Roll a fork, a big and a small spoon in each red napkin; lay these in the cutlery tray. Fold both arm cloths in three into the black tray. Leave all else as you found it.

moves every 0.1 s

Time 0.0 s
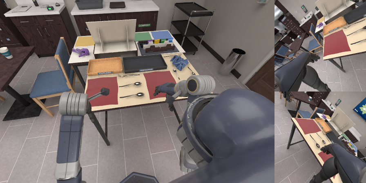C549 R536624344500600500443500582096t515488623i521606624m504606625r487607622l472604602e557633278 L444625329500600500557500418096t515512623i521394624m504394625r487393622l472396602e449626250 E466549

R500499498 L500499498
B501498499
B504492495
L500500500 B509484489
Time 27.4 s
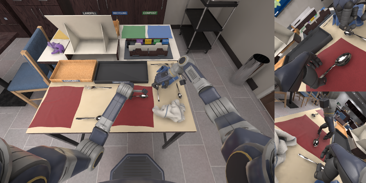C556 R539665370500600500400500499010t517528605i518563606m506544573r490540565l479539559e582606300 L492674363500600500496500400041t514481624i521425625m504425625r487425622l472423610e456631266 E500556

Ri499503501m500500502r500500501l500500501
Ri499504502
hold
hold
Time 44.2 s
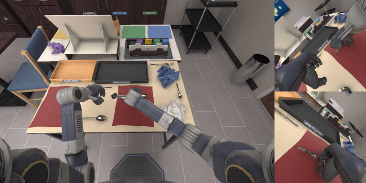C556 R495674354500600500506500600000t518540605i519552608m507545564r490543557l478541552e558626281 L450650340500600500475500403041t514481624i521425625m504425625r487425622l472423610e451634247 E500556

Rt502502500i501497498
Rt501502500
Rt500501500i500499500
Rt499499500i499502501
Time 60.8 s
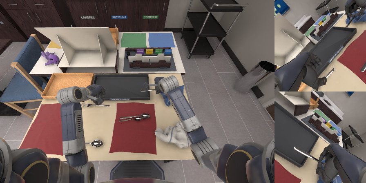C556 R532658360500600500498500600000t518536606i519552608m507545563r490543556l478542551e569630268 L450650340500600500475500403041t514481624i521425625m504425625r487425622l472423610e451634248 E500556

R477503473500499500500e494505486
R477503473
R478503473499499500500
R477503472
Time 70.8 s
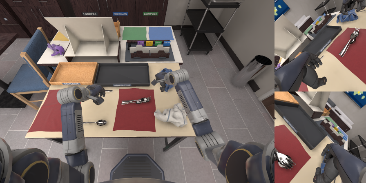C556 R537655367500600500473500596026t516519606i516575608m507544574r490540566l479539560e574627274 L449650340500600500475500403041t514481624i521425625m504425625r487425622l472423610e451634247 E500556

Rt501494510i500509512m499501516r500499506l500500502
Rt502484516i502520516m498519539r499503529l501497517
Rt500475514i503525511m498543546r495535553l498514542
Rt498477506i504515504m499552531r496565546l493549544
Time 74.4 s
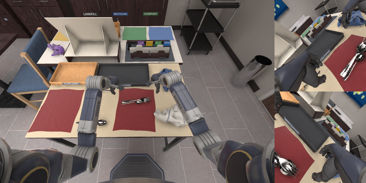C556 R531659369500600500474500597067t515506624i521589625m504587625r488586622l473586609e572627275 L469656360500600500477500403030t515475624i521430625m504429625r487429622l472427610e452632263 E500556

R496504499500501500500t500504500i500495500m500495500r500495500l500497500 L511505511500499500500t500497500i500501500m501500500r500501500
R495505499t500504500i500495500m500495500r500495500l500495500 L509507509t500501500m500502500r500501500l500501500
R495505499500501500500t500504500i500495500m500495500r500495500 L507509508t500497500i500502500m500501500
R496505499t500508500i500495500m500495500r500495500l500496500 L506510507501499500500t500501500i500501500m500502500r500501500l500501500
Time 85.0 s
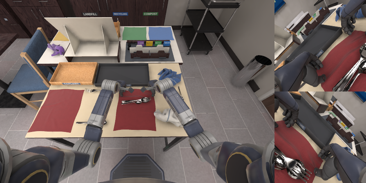C556 R527673367501600497478503598039t515520624i521574625m504574625r488575622l472576609e569628274 L477674367499600498480498402022t515473624i521437626m504436625r487437622l472433609e453631268 E500556

Lt500496500i500506500m500505500r500506500l500505500
Lt500496500i500505500m500505500r500506500l500505500
L499504498t500496500i500505500m500505500r500506500l500505500
Lt500495500i500505500m500505500r500506500l500505500
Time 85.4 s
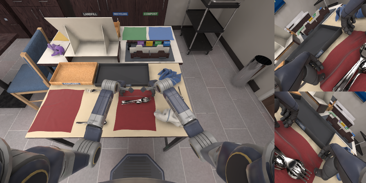C556 R527673367501600497478503598039t515520624i521574625m504574625r488575622l472576609e569628274 L477674367499600498480498402010t515468624i521444625m504442625r487445622l472439609e453631268 E500556

Lt500495500i500505500m500505500r500506499l501505500
Lt500495500i500505500m500505500r500506499l501505500
Lt500495500i500505499m500505500l500505500
Lt500495500i500504499m500505500l500505500
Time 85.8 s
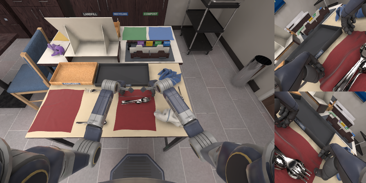C556 R527673367501600497478503598039t515520624i521574625m504574625r488575622l472576609e569628274 L477674367499600497480497402000t515462625i521451625m504449625r487452621l472446609e453631268 E500556

Lt500495500m500505500l500505500
Lt500494500
Lt500493499
Lt500492499
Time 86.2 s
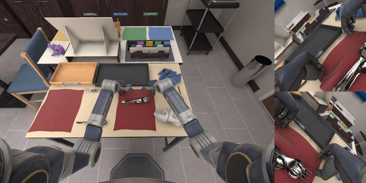C556 R527673368501600497478503598039t515520624i521574625m504574625r488575622l472576609e569628274 L477674367499600497480497402000t515461626i521450625m504452626r487453621l472451609e453631268 E500556

L499503498t500493498i499504499m500502499
Lt501488496i499506498m500503499
Lt501486495i499508497m500504498
hold
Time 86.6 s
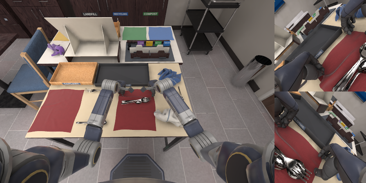C556 R527673368501600497478503598039t515520624i521574625m504574625r488575622l472576609e569628274 L477674367499600497480497402000t515459625i521451625m504453625r487453621l472451609e453631268 E500556

Lt501487495
hold
L499503499
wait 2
R500500499
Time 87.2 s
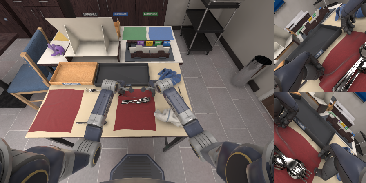C556 R527673368501600497478503598039t515520624i521574625m504574625r488575622l472576609e569628274 L477674367499600497480497402000t514458625i521451625m504455625r487453621l472451609e453631268 E500556

R500501499501500500500
R500502499
R500502499501499500500
hold
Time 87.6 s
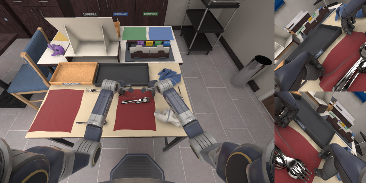C556 R527674367501600498478502597039t515520624i521574625m504574625r488575622l472576609e569628273 L477674367499600497480497402000t514458625i521451625m504455625r487453621l472451609e453631268 E500556

hold
hold
hold
R499500500
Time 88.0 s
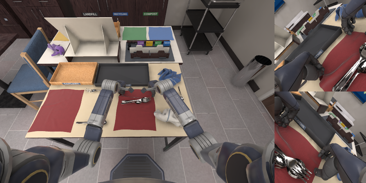C556 R527674367501600498478502597039t515520624i521574625m504574625r488575622l472576609e569628273 L477675367499600497480497402000t514458625i521451625m504455625r487453621l472451609e453631268 E500556

hold
hold
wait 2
R499501499
R499502499i500501500
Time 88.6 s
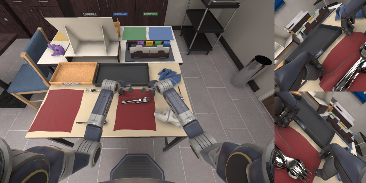C556 R527674368501600499478502597039t515520624i521573625m504574625r488575622l472576609e569628274 L477675367499600497480497402000t514458625i521451625m504455625r487453621l472451609e453631268 E500556

R499503499
hold
R500503499
Ri501502501m500501501
hold
R500504498
Ri500503501
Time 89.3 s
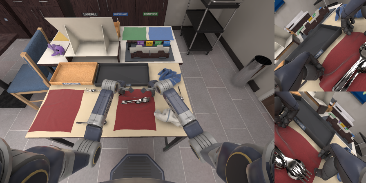C556 R527674368500600499478501597038t515520624i521573625m504573625r488575622l472576609e568628274 L477675367499600497480497402000t514458625i521450625m504455625r487453621l472451609e453631268 E500556

R500504498499500500500m500502501
Rt500502500i500499500m500498500r500497500l500498500
R500504498t500504500i500494500m500495500r500495500l500496500
R500504497t500504500m500495500r500495500l500496500
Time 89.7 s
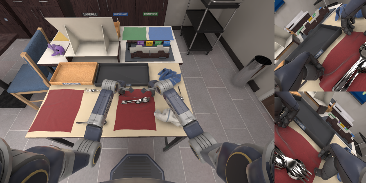C556 R527674368500600500478500597037t515521624i521573626m504573625r488573622l472575609e568628273 L477675367499600497480497402000t514458625i521450625m504455625r487453621l472451609e453631268 E500556

R500504496t500504500i500494500m500495500r500495500l500495500
R501504495t500504500i500494500m500495500r500495500l500495500
R501504495i500494500m500495500r500495500l501495500
R501504495t500504500i500494500m500495500r500495500l501494500
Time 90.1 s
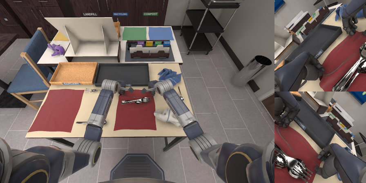C556 R527674367500600500478500597024t515526624i521565626m504565625r488565622l472568609e568629272 L477675367499600497480497402000t514458625i521450625m504455625r487453621l472451609e453631268 E500556

R501505495t500504500i500494500m500495500r500495500l500494500
R501505495t500504500i500494500m500495500r500495500l500495500
R501505495t500504500i500494500m500495500r500495500l500494500
R501504495t500504500i500494500m500495500r500495500l500494500
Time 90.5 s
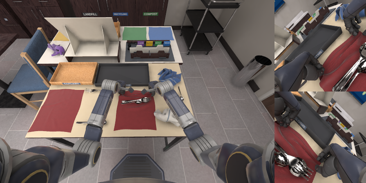C556 R527674367500600500478500597014t515530624i521558626m504559625r488560622l472562610e568629271 L477675367499600497480497402000t514457624i521451625m504455625r487453621l472451609e453631268 E500556

R501505495t500504500i500494500m500495500r500495500l500494500
R501505495t500504500i500494499m500495500r500495500l500494500
R501505495t500505500i500494499m500495500r500495500l500494500
R501504495t500505500i500495499m500495500r500494500l500494500
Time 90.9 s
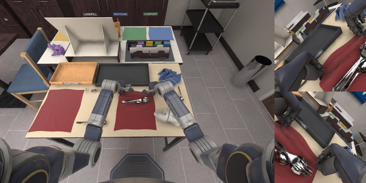C556 R527674365500600499478501597002t515535624i521551625m504553625r488554622l472554610e568629270 L477675367499600497480497402000t514457624i521451625m504455625r487453621l472451609e453631268 E500556

R501504496t500505500m500495500r500494500
R501505496t500505500
R501505495t500502499i500497499m500499499
R501505495t500507498i499494498m500498499
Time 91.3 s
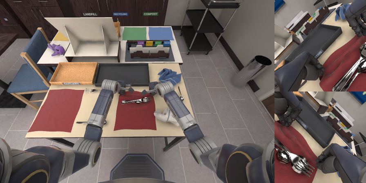C556 R527674364500600499477501597000t515537625i522551626m504549626r488547622l472549610e568630270 L477675367499600497480497402000t514457624i521451625m504455625r487453621l472451609e453631268 E500556

R501505495t501512496i499492497m500496498
R502504495i499492497
R502505495t501512496
hold
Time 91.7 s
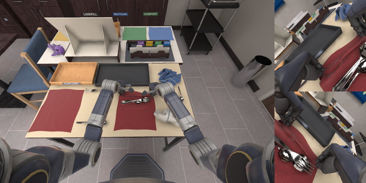C556 R528674363500600499477501597000t515539624i522550626m504549625r488547622l472549610e568630268 L477675367499600497480497402000t514457624i521451625m504455625r487453621l472451609e454631268 E500556

R502505496
R502505495
hold
hold
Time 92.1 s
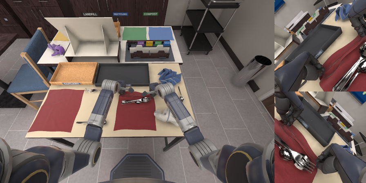C556 R528674363500600499477501597000t515539624i522550626m503549625r488547622l472549610e568630267 L477675367499600497480497402000t514457624i521451625m504455625r487453621l472451609e454631268 E500556

hold
R501503497 L499501499
R501502497 L499500499
R501500498 L499498499
R501498498 L499496499
R501495498 L500494499
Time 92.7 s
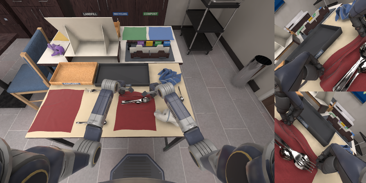C556 R528674362500600498478502597000t515539624i522550626m504548625r488547622l472549610e568630267 L477674367499600497480497402000t514457624i521451625m504454625r487453621l472451609e453631268 E500556

R500494499 L500493499
R500493499 L500493499
R500493499 L500494499m501502499
R500495499 L500495499
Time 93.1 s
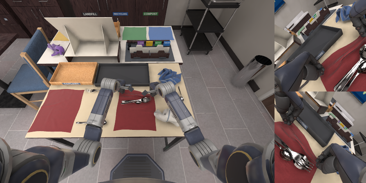C556 R528671362500600498478502597000t515539624i522550626m504548625r488547622l472549610e568630267 L477671367499600497480497402000t514457624i521450625m504454625r487453621l472451609e453631268 E500556

R500496500 L500496499
L500497499t501500500i500499500m500496500r500497500l500496500
hold
Lt501499500i499501499l500497500
